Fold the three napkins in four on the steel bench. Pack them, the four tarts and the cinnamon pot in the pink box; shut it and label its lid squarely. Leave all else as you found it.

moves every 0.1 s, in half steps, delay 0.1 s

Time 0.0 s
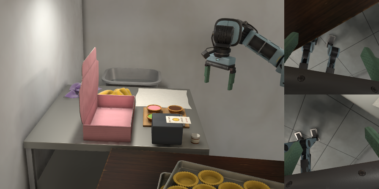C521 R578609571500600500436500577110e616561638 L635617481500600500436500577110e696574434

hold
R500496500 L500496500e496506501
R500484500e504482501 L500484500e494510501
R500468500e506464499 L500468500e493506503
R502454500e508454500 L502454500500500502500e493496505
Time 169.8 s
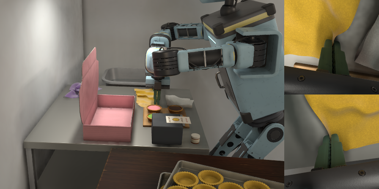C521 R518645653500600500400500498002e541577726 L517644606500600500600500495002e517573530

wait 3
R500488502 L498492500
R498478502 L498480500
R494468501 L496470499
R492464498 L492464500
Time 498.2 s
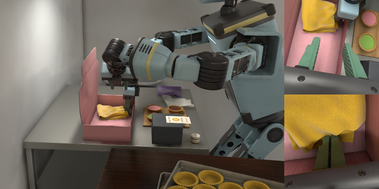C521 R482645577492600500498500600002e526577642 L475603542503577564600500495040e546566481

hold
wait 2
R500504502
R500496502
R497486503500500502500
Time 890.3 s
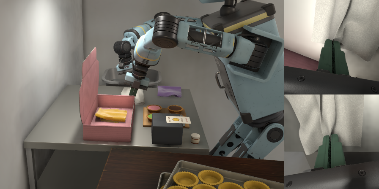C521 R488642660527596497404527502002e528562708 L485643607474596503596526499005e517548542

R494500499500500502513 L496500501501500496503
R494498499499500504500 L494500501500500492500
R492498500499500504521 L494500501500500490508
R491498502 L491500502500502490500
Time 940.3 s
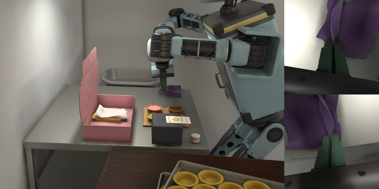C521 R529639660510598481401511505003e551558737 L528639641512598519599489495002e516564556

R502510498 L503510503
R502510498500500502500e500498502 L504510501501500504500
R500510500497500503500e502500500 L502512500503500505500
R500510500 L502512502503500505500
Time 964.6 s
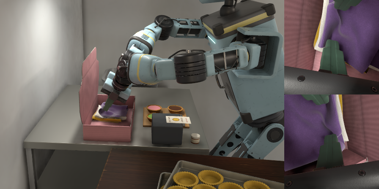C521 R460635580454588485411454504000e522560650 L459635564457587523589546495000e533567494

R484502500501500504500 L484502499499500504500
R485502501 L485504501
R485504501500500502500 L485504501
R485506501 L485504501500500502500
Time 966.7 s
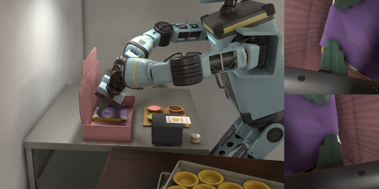C521 R453638580451586485413451504000e523567648 L453638564454586523588548495000e531570498

R504470501500500498500 L504470501501500496500
R506468499499500496500 L506470499501500496500
R511468498499500494500 L511468498501500496500e503478495
R516466500499500494500 L516466500499500494500
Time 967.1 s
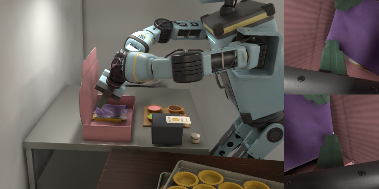C521 R455631580454587485411454504000e522562649 L454631564456587523589546496000e531566496

R521462498499500494500 L522464501499500494500
R525462499499500494500 L525462499499500494500
R527462500500500492500e500468508 L527462498500500492500
R529464498500500492500 L529462498500500492500
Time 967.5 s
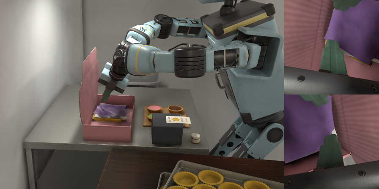C521 R459624579457589485410457504000e522558652 L458624564459588523590543495000e533562495

R529464498500500492500 L529464500500500492500
R527470500500500492500 L527470500500500492500
R522472501501500494500 L523472499500500492500
R518480500501500494500 L518480500499500494500
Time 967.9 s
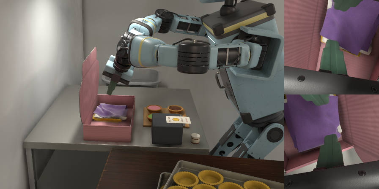C521 R465615579463592484407463504000e523551654 L465615563465591523593537496000e535558492

R515484499 L514486501
L508494500500500498500
hold
L498500500
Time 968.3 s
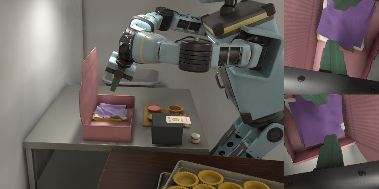C521 R468613579465592485406465504000e523550655 L467613563467592522594535495000e536557492

R500500498
hold
R500500500 B498504500
B494510499
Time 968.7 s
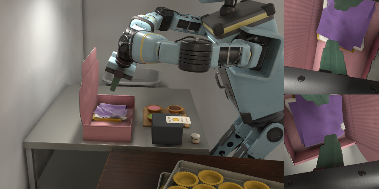C521 R468613579465592485406465504000e523550654 L467612563467592523594534496000e535557492

B490517499
R503498495500500500500 B487524498
B484529498
B482532498
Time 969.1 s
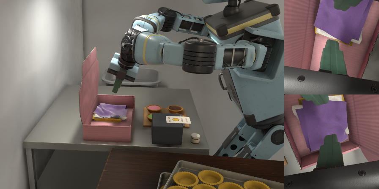C521 R472612571465592485406465505000e528550645 L471612556468592523594534495000e540557482

B481533498
B482533498
B483531498
B485527498
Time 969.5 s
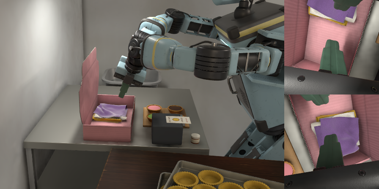C521 R479612557465592485406465505000e536550631 L478612541468592523594534495000e547557468

B488522498
B491515499
B495508500
hold
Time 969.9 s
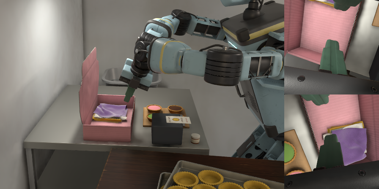C521 R484612549465592485406465506000e540550624 L483613533468592523594534494000e550557461

hold
hold
hold
hold
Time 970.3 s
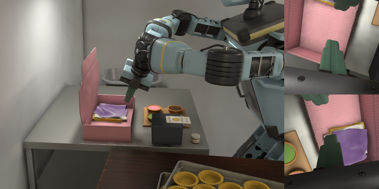C521 R483613549465592485406465506000e540550624 L482613534468592523594534494000e550557461

R504498517498504500500 L504500501500494498510
R506496538495508497500 L507500506503486497511
R505494552493510494500 L510500508503482497500
R508494557493510494500 L512500509503480497506
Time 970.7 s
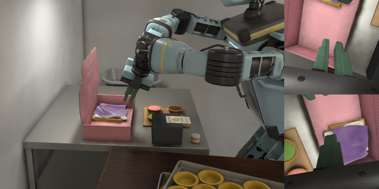C521 R484612553465593485406466509000e539549629 L483613533468592522594533499011e550557461

R511494564491512494500e499484569 L515500507503476495500
R512494568489514494500 L517500508504472493505
R510494574489514494500 L518498512504470493500
R511492578491514494500 L518498512504468493506
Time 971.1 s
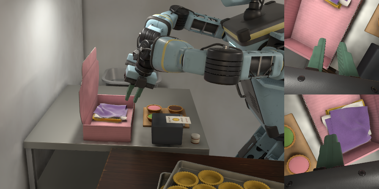C521 R487611568468593481406472521000e539546649 L487613536468593518594528520022e549556462

R511492580490516492500e516492583 L520500513504466493500
R513492581490516492500 L522500513504466491505
R513492583490516492500 L522500513504464491500e494486511
R513494583490516492500 L522500513504464491506
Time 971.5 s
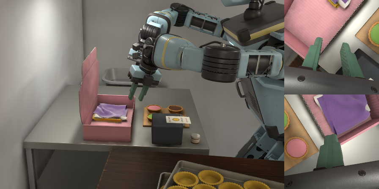C521 R489609584470593478408478533000e543545662 L491612538469594514588523541033e548555464

R513494581489516494500 L521500515506464493500
R513494581489516494500e537502576 L519500514506464493505
R511492578490514492500e536504567 L520500513504466491500
R510492574490514492500e538504562 L522500513504466491506
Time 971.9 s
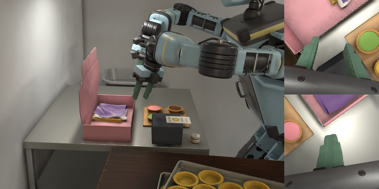C521 R493607604472592473412487547000e552546683 L496612541472596509573515567044e546553468

R511496570491514494500 L519502514504466493500
R509490563491512496500 L517498514505468495504
R510496557493510494500 L518502512505470497500
R507496551493510494500 L515502514504470501504
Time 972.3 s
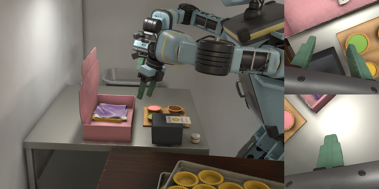C521 R495606617473591469416494555000e558548693 L500612544475597506557510581054e545553470

R505496542495510495500 L515504514503468505500
R505498534497508495500 L515506514503466505503
R503498523498504498500 L515508516503466505500
R503498515498502500500 L515510516503464505504e489494520
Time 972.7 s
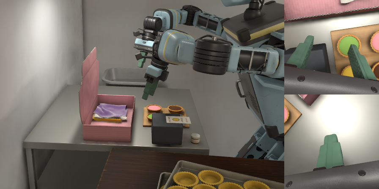C521 R496605627474591467421499561000e564550700 L504613547472596501533508594061e542553473

R500500508 L517512516503464505500
R500500502 L517512516503464507504
L517514514503464505500
L515512514503466505504
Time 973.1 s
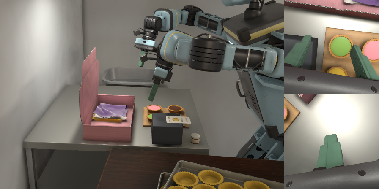C521 R496605628474591467421500561000e565550701 L507616550469595496509507599069e541552477

L515514516505468505500
L515514516503468505504
L515514514503468505500
L513512513503472505503e490500528
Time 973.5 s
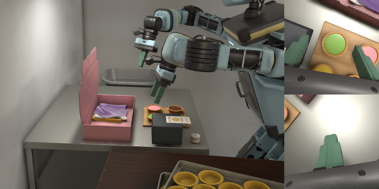C521 R496605628474591467421500561000e565550701 L511619554467594490481504598077e537555484

L512512511503474505500
L512510511501476504504
L512512511502480502500
L508510508502484502504
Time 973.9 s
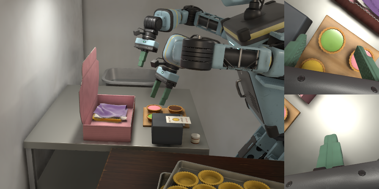C521 R496605628474591467421500561000e565550701 L513621556466593485464502593084e536555488

L505506505502488502500
L503504503502490500500
L502502502
hold
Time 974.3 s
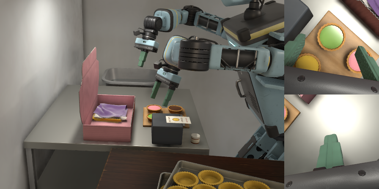C521 R496605628474591467421500561000e565550701 L515623557467593483455500589088e535556490

hold
hold
L498508500
L496516499
L495522497
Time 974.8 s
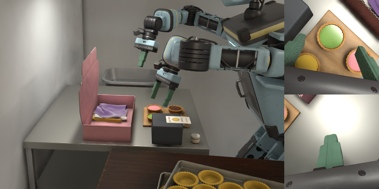C521 R497605628474591467421500561000e565550701 L514624557467593483454500589088e535558490

L493524496500500500497
L493526496
L492528498
L492530498
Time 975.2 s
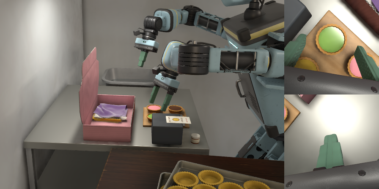C521 R496605628474591467421500561000e565550701 L513628557467593483454500589085e534560490

L492528498e498510502
Re500494500 L494526499e499508506
L496522499500500500497
L498518500
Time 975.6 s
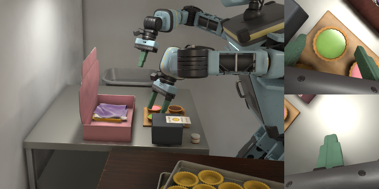C521 R497605628474591467421500561000e565550701 L512635556467593483454500589085e534563491

L500520500
L500516500
L500516500
L500514500
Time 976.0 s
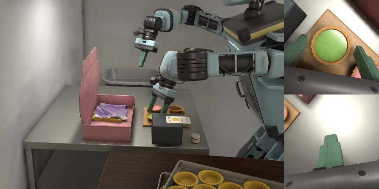C521 R496605628474591467421500561000e565549700 L511639556467593483454500589082e534566491

L500512500500500502497
L500508500500500502496
L500506500500500500500
hold
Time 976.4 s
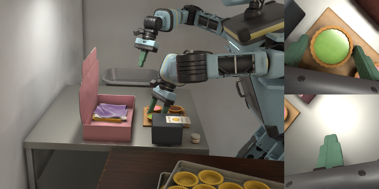C521 R496605628474591467421500561000e565549700 L511641557466593483454500589078e534567492

hold
L500500500500500500497
L500500500500500500496
hold
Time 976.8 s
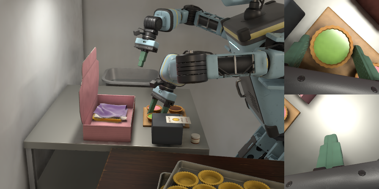C521 R496605628474591467421500561000e565549700 L511642556467593483454500589074e534567492

L500500500500500500497
hold
L500500500500500500497
hold
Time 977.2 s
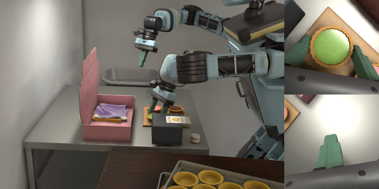C521 R496605628474591467421500561000e565549700 L511642556467593483454500589071e534567492

L500500500500500500497
hold
hold
L500500500500500500497
hold
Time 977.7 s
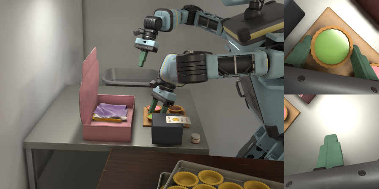C521 R496605628474591467421500561000e565549700 L511642557467593483454500589064e534567492

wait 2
L500500500500500500497
L500500500500500500496
L500500500500500500509
L500500500500500500497
hold
